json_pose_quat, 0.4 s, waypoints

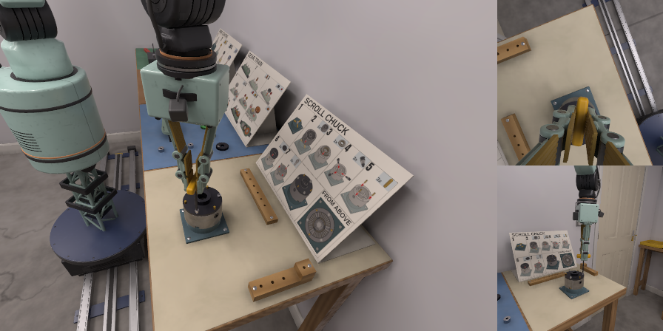R -288 -734 1057, 0 0 -100, -12 99 0, 14. Base. Camera -640 -920 1419, 77 15 -62, 27 -96 9
{"arm": {"position": [-0.288, -0.734, 1.057], "rotation": [0.001, -0.061, 0.998, 0.000], "gripper": 0.014}, "base": [0.000, 0.000, 0.000]}

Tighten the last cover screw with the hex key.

{"arm": {"position": [-0.288, -0.735, 1.050], "rotation": [0.001, -0.142, 0.990, 0.000], "gripper": 0.011}}
